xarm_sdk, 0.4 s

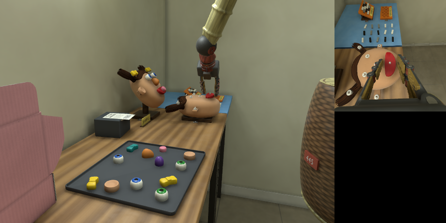R 367 -632 151, -17 -63 -76, -97 26 1, 46. Camera 533 557 360, 3 -97 -26, -100 -4 0
arm.set_servo_cartesian([367.2, -632.4, 150.6, 179.3, -40.6, -104.4])
arm.set_gripper_position(297)

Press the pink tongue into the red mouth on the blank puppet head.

arm.set_servo_cartesian([393.8, -580.0, 176.8, 179.3, -39.2, -101.6])
arm.set_gripper_position(265)
